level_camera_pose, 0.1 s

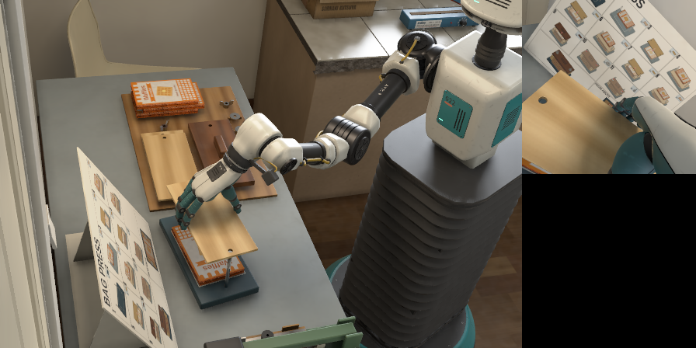R 20 1114 1082, 2 100 1, -90 2 -43, 96, tips 15 -17 121, 21 111 121, 4 110 123, -13 111 120, -28 103 103. Base. Camera 1251, 8 67 74, 99 -12 0
R505778521502600501410502457096t500500500i500500500m500500500r500500500l500500500 B500500500

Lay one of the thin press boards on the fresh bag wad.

R505780521502600501410502457096t499506502i500494502m501497500r500497501
